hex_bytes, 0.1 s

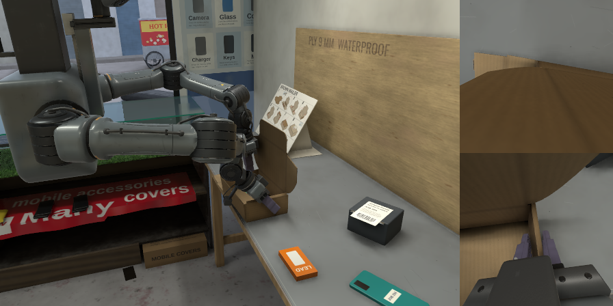R 122 602 1005, 63 77 12, 35 -15 -93, 23. L 58 560 1221, 16 99 5, 34 -1 -94, 0. Base. Camera 637, -1 37 93, 100 3 0

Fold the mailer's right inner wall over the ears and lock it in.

7F87FE8048017F381BDB6800800800800800800FFC800800800
